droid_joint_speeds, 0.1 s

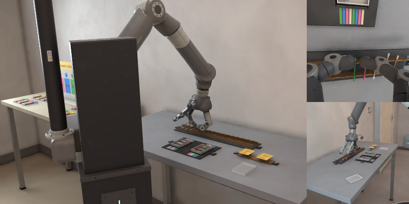R joints 56 42 -14 102 17 50 -132, 323 -481 49, 16 10 -98, 86 48 19, 6, tips 0 -17 157, 30 120 161, 0 13 160, -30 123 158. Torso joints 755. Base. Camera -1118 135 580, 93 -26 -24, -28 -96 -5

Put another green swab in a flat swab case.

[0.16, 0.29, 0.12, -0.50, 0.00, 0.28, -0.10, 0.95, 0.000, 0.000, 0.000, 0.000, 0.010, -0.008, 0.000, 0.000, 0.000, 0.000, 0.000, 0.000, 0.000, 0.000, 0.000, 0.00]
